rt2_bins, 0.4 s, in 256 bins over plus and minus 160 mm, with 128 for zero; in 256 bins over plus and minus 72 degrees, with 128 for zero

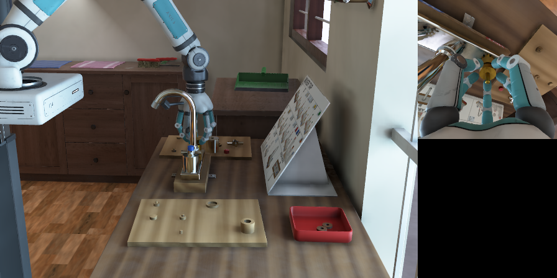R 515 212 897, 0 0 -100, 42 91 0, 37, tips 0 -26 146, 25 -8 146, 16 21 146, -16 22 146, -25 -8 147. Base. Camera 678 -1242 1352, -8 95 -30, 100 8 0

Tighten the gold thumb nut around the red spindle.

0 128 128 128 128 128 128 211 128 132 128 125 129 128 125 125 128 131 125 128 132 129 128 128 128 128
